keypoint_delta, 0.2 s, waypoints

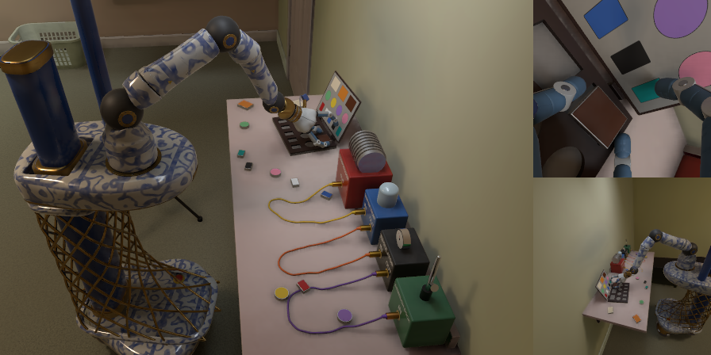R 211 956 1380, 76 62 20, 51 -37 -77, 72, tips 0 -46 147, 37 21 146, -37 22 146. Base. Camera 1002, 0 65 76, 100 0 0

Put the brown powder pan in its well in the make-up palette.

R504498499494498505494509511t500503499i501500500m500500500
